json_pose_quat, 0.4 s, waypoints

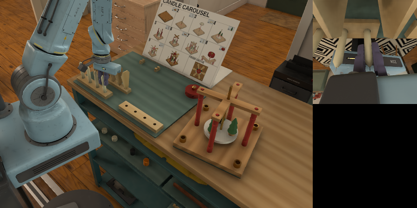R 317 123 77, -16 -8 -98, 45 -90 0, 13. Base. Camera -30 -710 710, 45 61 -65, 81 -59 1
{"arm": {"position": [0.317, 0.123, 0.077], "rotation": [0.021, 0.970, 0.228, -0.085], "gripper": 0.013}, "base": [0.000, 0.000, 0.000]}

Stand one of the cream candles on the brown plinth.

{"arm": {"position": [0.317, 0.123, 0.080], "gripper": 0.000}}
